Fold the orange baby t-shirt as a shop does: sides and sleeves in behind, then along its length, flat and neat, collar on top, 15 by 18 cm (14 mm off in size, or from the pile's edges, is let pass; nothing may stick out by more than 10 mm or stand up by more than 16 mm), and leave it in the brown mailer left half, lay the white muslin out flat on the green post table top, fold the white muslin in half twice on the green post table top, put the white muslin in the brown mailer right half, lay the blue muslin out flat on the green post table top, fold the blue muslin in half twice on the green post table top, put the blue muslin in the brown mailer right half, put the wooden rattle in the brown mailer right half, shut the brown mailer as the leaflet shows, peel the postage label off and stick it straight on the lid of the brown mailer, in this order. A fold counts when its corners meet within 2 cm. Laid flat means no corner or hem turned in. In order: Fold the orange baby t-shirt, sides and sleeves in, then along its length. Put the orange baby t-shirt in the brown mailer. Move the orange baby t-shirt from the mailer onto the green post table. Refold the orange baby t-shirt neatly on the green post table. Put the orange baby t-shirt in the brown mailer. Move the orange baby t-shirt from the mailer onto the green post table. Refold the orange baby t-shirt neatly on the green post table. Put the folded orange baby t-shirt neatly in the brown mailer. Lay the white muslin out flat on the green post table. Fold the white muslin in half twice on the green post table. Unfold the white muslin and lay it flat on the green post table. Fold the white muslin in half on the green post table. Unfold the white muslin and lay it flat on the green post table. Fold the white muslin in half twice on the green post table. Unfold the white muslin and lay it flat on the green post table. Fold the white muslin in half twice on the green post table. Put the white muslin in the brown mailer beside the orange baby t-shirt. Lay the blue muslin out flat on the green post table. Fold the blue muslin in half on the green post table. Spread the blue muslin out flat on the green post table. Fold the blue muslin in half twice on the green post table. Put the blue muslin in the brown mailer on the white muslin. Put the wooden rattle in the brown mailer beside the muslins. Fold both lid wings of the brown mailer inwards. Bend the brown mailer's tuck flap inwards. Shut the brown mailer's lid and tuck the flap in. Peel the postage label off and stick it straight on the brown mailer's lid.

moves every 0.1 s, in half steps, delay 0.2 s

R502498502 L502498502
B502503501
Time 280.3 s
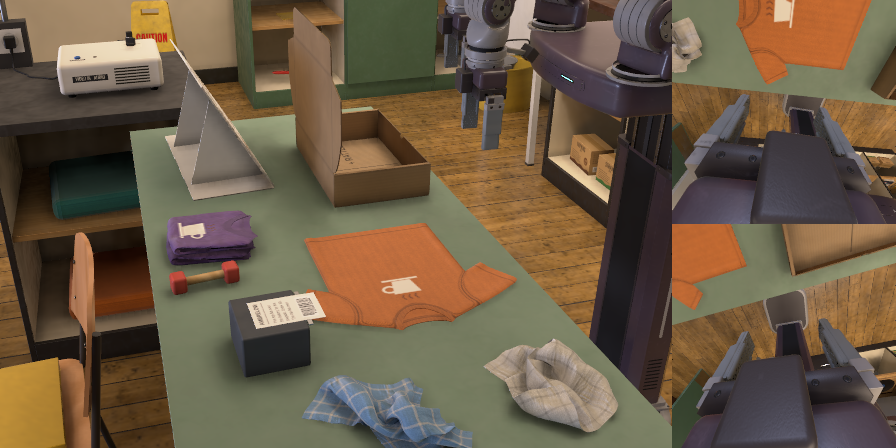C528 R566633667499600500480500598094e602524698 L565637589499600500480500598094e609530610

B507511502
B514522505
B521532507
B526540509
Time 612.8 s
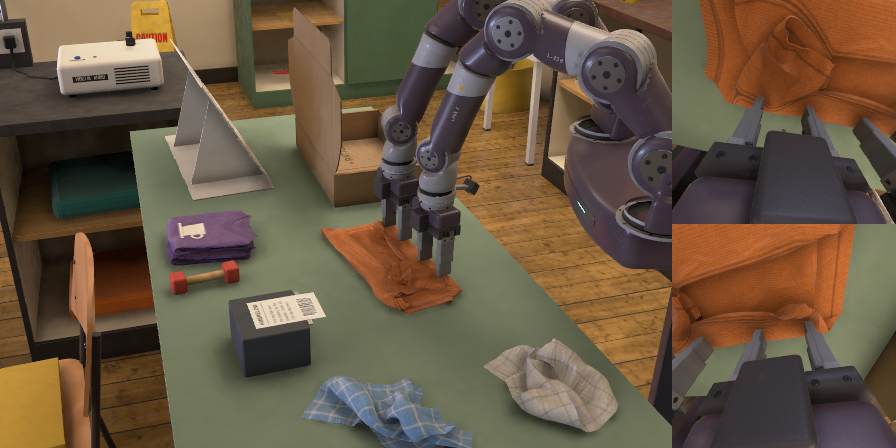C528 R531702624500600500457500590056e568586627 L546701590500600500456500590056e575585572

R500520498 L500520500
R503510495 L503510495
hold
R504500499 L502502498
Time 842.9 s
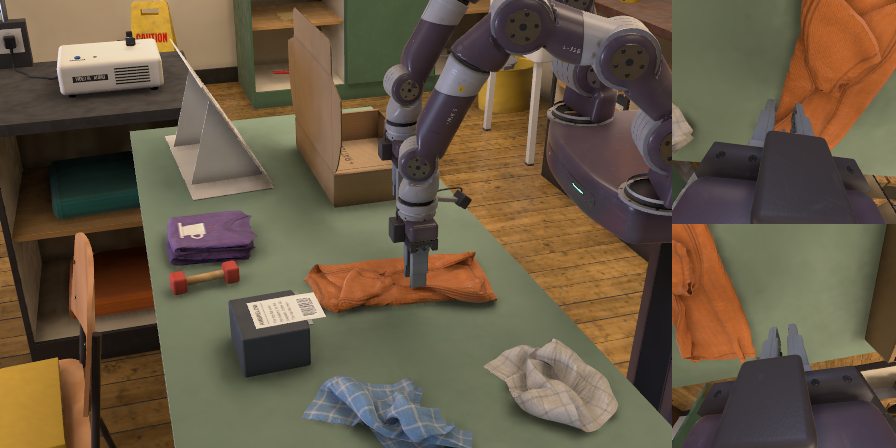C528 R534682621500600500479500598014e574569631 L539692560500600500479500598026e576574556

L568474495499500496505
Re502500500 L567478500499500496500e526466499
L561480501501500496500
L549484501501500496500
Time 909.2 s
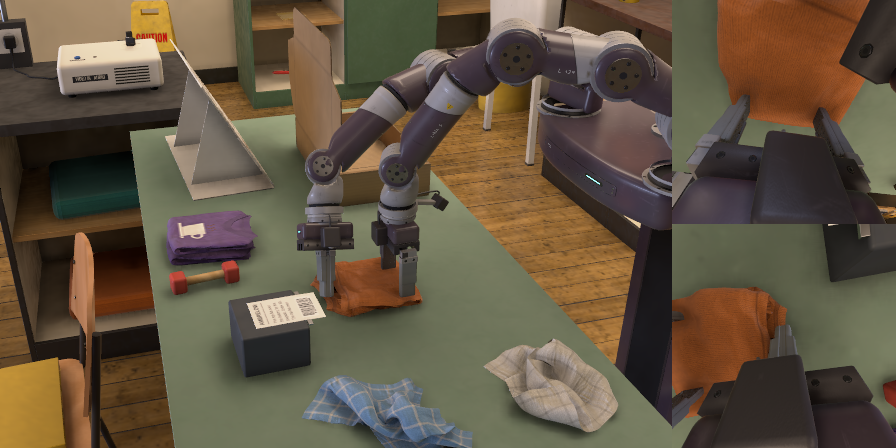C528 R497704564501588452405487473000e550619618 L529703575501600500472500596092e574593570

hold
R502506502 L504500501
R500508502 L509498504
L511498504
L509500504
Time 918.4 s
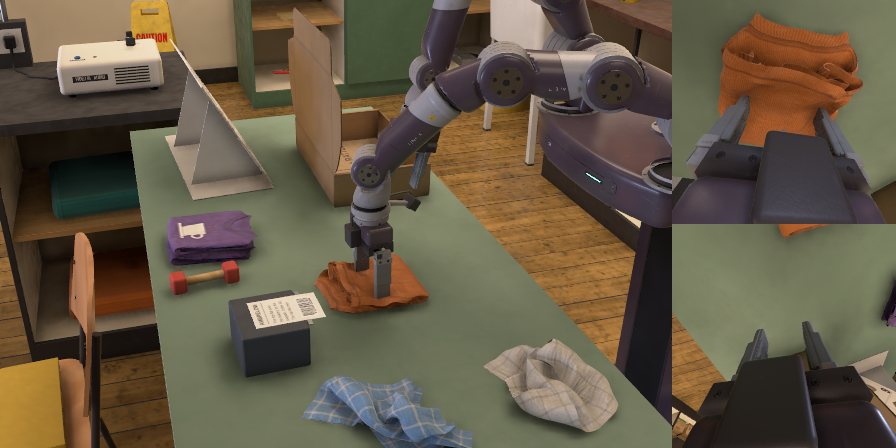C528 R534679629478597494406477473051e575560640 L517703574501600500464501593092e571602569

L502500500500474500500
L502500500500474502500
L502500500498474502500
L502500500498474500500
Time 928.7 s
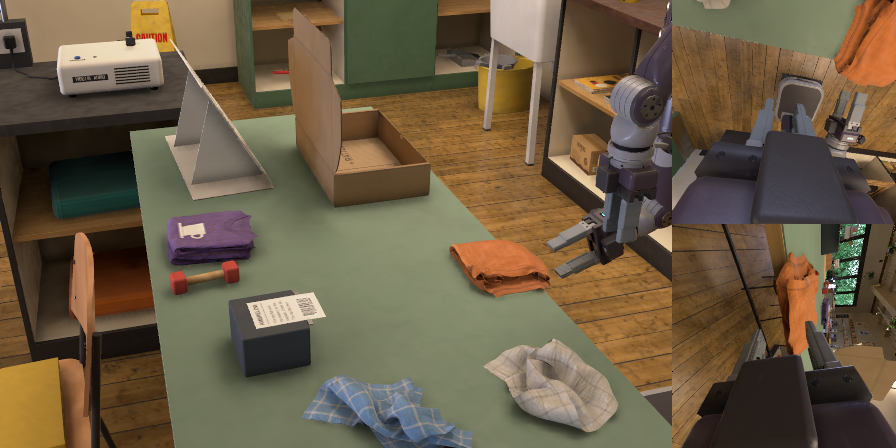C528 R608706597410535475466406490059e659617605 L619665549501600500473501596029e663558564

hold
hold
R494500499498500502503
R485500495499500504505
R476500492499500504500
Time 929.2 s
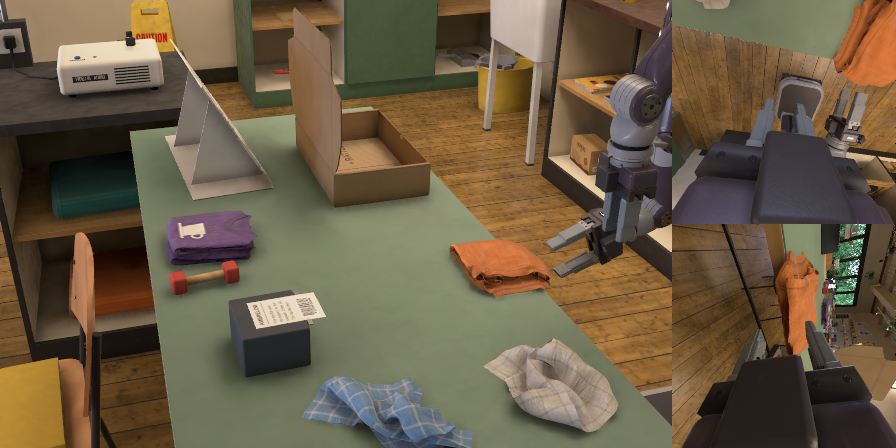C528 R608706597410535475466406490059e658618605 L619665549501600500473501596029e663558564

R472500491499500504500
R466498490
R464498491
R466498492
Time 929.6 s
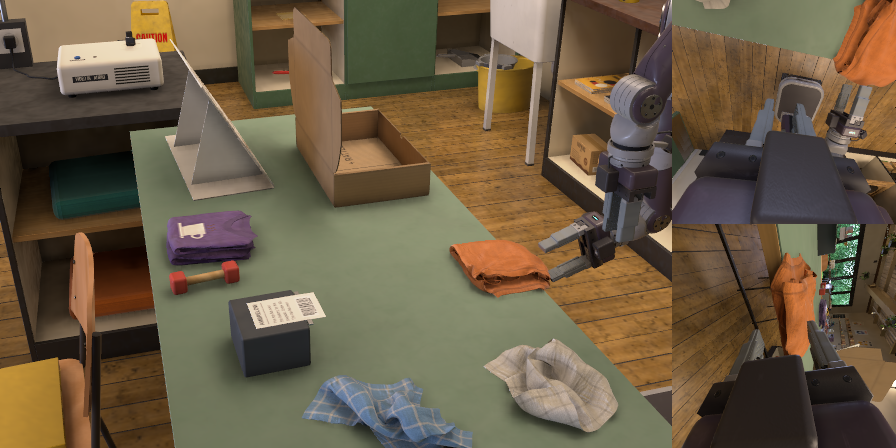C528 R602706595409532475469405491064e653619607 L618665549501600500473501596029e663558564

R470498493
R477498494
R483496497500498500486
R492496500
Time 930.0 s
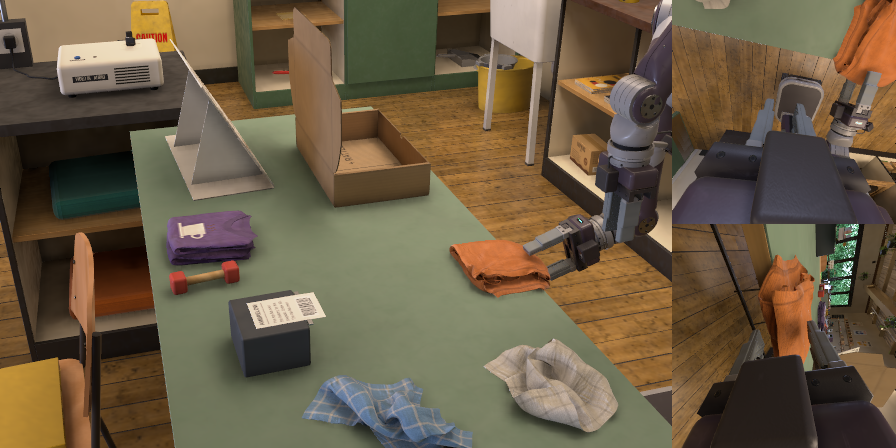C528 R594706593409532475469405491064e648619609 L618665549501600500473501596029e663558564

R500498502498500500479
hold
R504498501500500500490
R507498503500500500490
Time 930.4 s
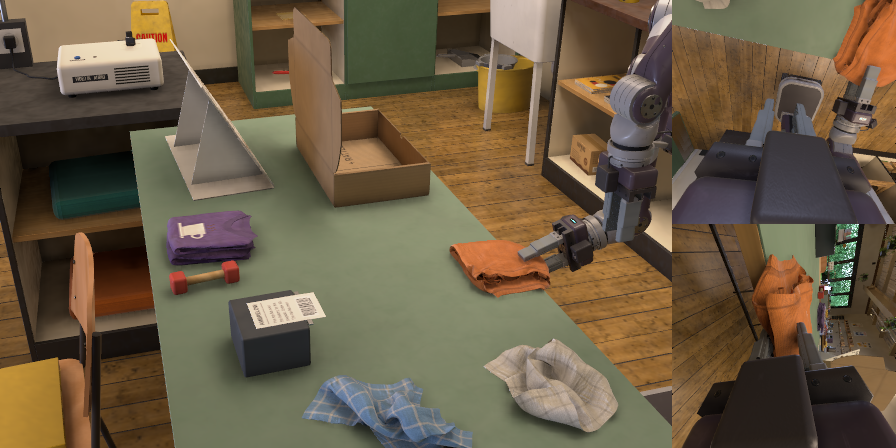C528 R593706593409532474470405491034e647619609 L618665549501600500473501596029e663558564

R507498503500500500490
R505498503500500500490
R503500504500500500494
hold
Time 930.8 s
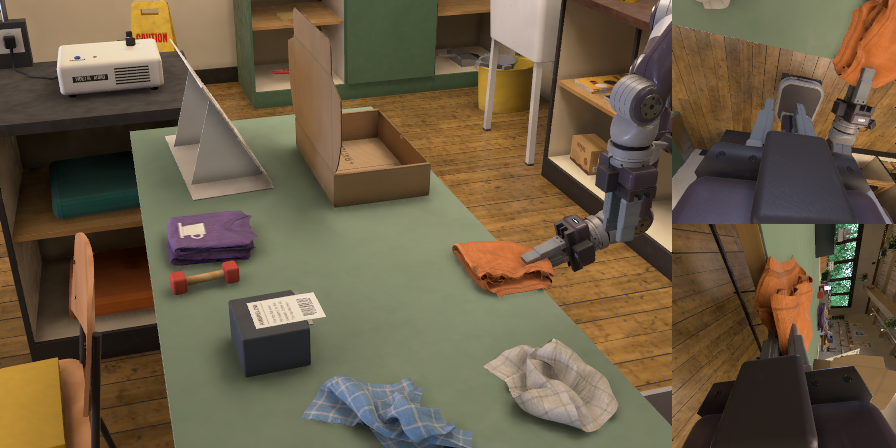C528 R593706593409532474470405491015e647619609 L619665549501600500473501596029e663558564

R503500504500500500495
R503500504500500500495
R503502504502500500495
R502502502502500498495
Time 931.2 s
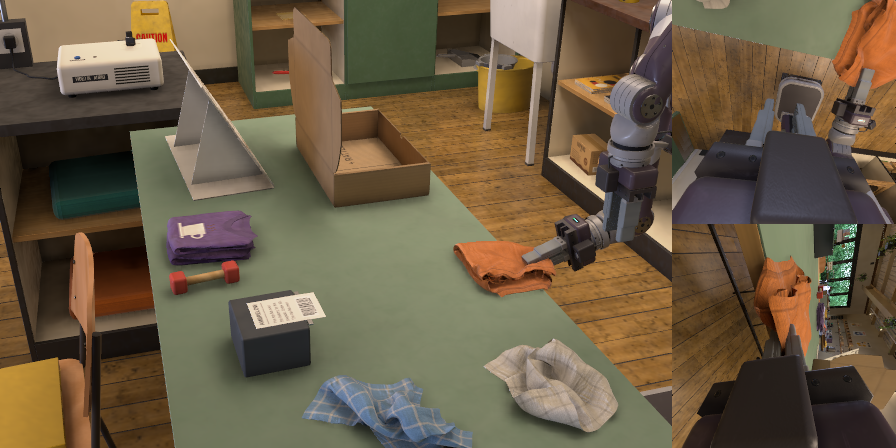C528 R594705593409531474470405491009e648619609 L619665549501600500473501596029e663558564

hold
hold
hold
hold
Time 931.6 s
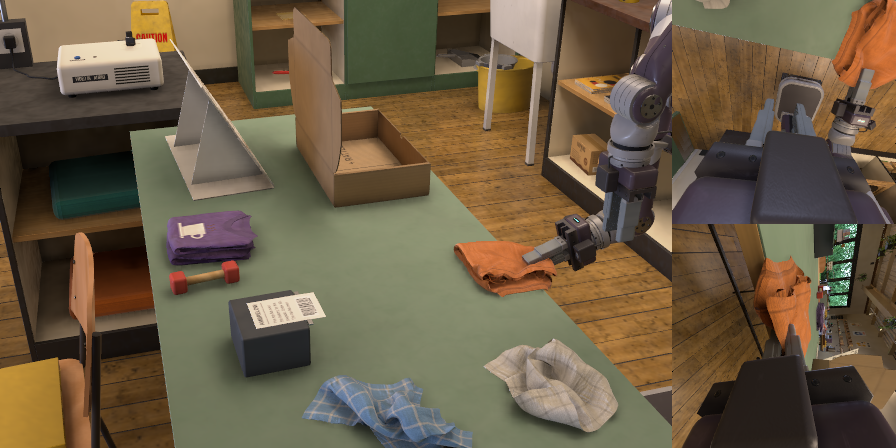C528 R594705593409531474470405491009e648619609 L619665549501600500473501596029e663558564

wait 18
R499490504501500496500 L503498504
R494474503502500491500
R489460504502500489500 L503498504
R484448503504500487500 L505498505
R478440504505502485500 L505496507
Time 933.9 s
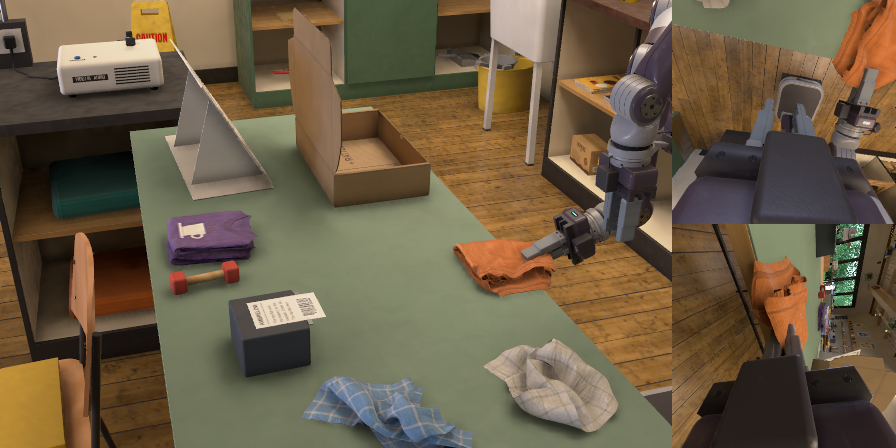C528 R592700593411537474465407490009e646611610 L619665549501600500473501596029e664558564

R472436505505502483500 L505496505
R467436506506500480500 L505498505
R465438511506500480500 L505498505
R463438517505500481500 L505498505
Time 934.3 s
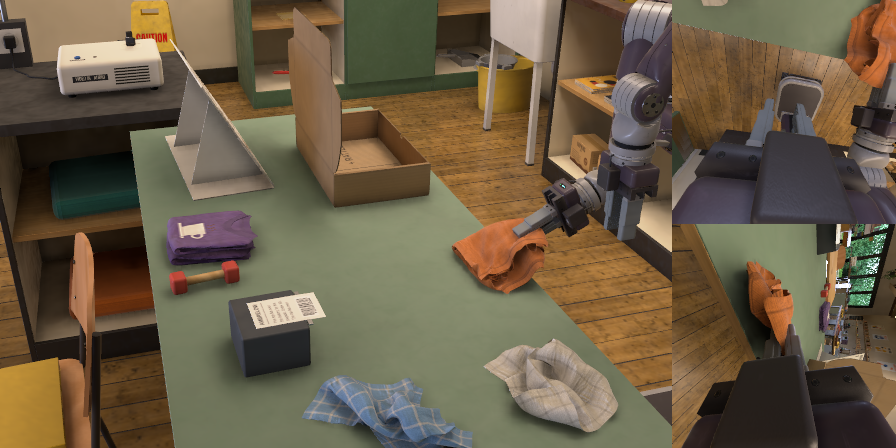C528 R586687594416549476453413486009e643591617 L620665550501600500473501596029e664557564

R462440524505500483500 L505496505
R467446533505500485500 L505496505
R473450540505502485500 L505498505
R476456547504502487500 L505498505
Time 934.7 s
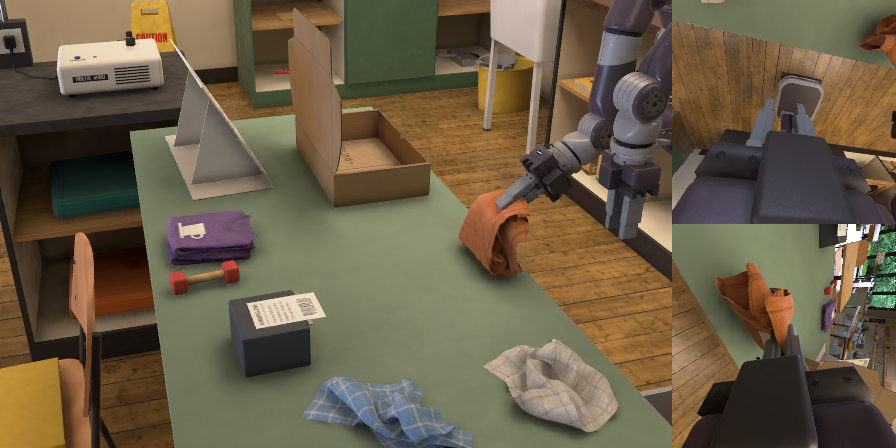C528 R578674599423560478442420483009e641575629 L620664551501600500473501596029e665556565

R478460557502500489500 L505496505
R478464565504500489500 L505496505
R478466569504502489500 L505498507
R481470573504502487500 L505498505
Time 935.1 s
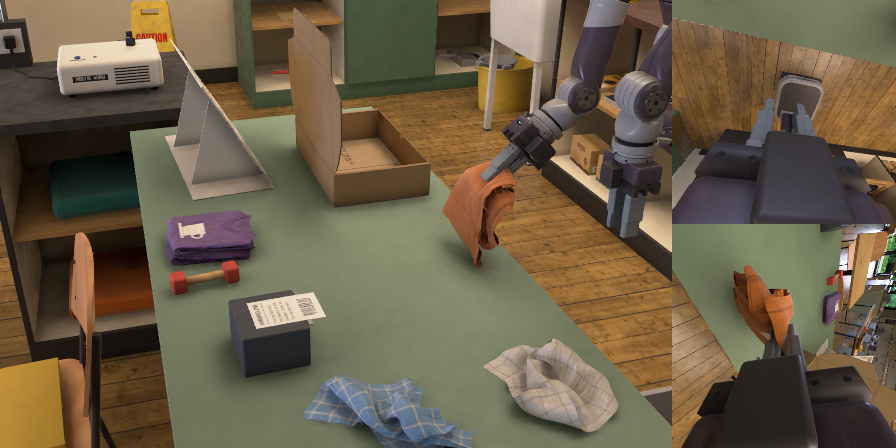C528 R573666611429568480435426481009e641565641 L621664552501600500473501596029e665556565

R482472577505500485500 L505498505
R483474581505500483500 L505498505
R484478578505502483500 L505498505
R489482561506502480500 L505496505
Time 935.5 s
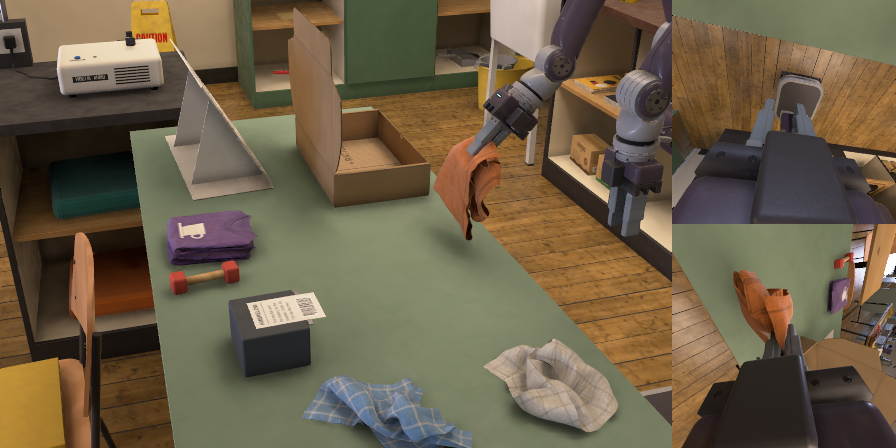C528 R568659628437576482427435479008e642559653 L622664553501600500473501596029e666556566

R497484539508500478500 L505496503
R502486520508500476500e481480506 L505498503e500502500
R506488511507500474500e477482498 L505498503e500504502
R508492509507500472500 L505498503
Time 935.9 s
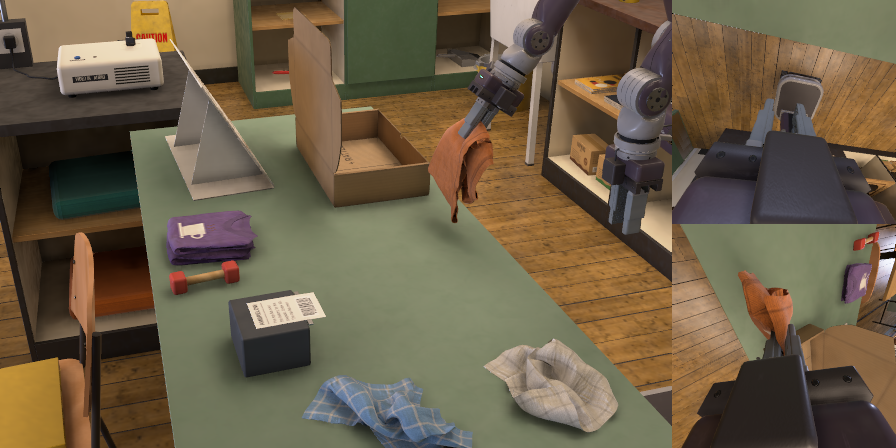C528 R567656637450586486418448476008e641555657 L622664554501600500473501596029e667555566

R509492506509500472500 L507498505
R509488504509500474500 L507496505
R511490504507502474500 L507498503
R513490504506506477500 L507498503
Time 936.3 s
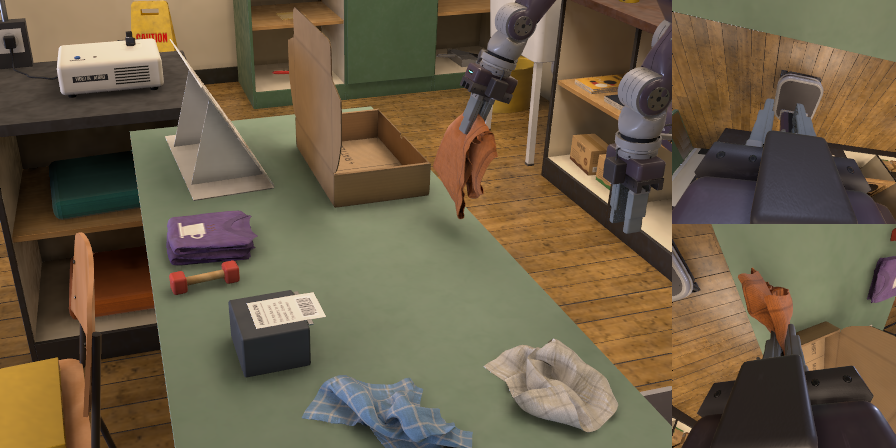C528 R568654638469595492409468474008e638555657 L623663554501600500473501596029e668555567

R513490504505512481500 L505498505
R515492503503520483500 L505498505
R521492504502524487500 L507498505
R525490505500526490500 L505496505
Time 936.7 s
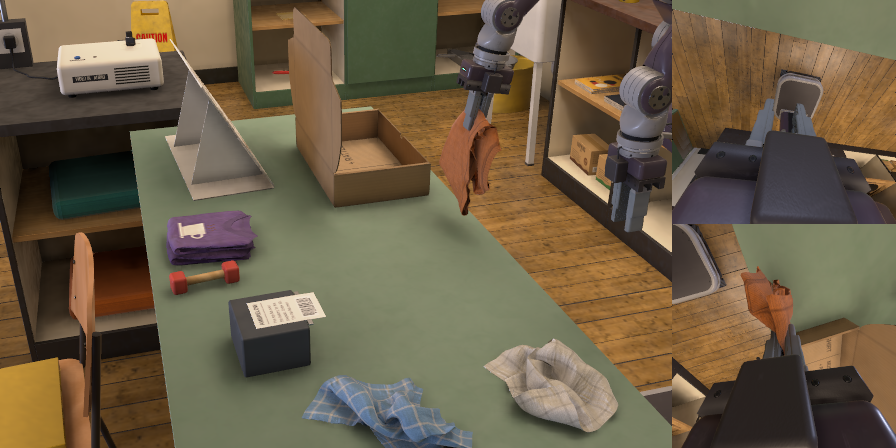C528 R571652639483599497403483482008e636556656 L624663555501600500473501596029e668555567

R529490505500526490500 L505496503
R532490506500526488500 L505496503
R534492506500526488500 L505498503
R532492506500526488500 L505498505
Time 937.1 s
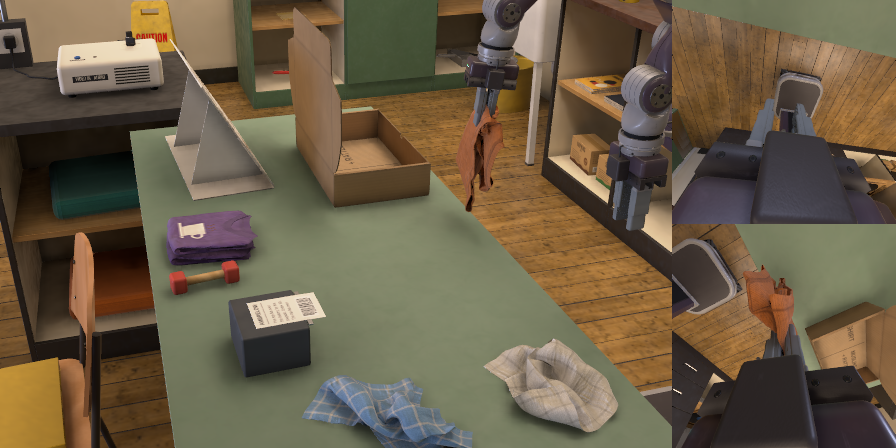C528 R577650640491600499400491501008e638555656 L625663556501600500473501596029e669554568

R532492506502526489500 L505498505
R530494507500528492500 L505498505
R527494505500528492500 L507498503
R525496503501528494500 L507498503
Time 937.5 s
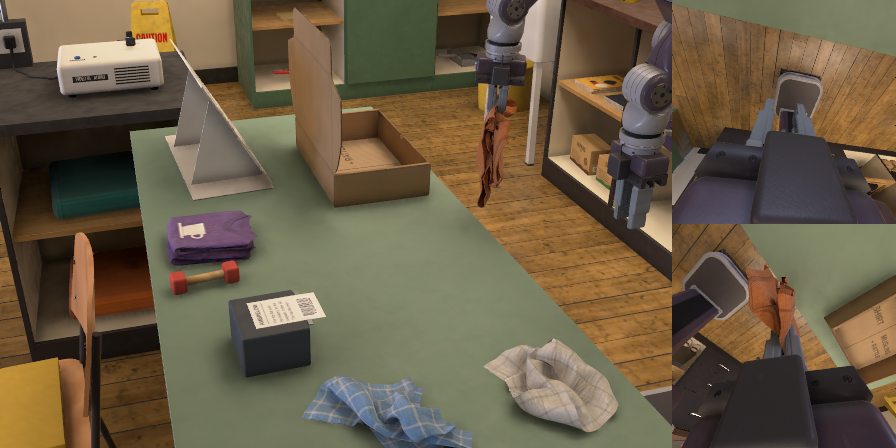C528 R583649641498600501402498522008e640553657 L625663557501600500473501596029e669554568

R523496502500528498500 L505498503
R521496502500528500500 L505496505
R521496502500528500500 L505496505
R520496500500528500500 L505498503
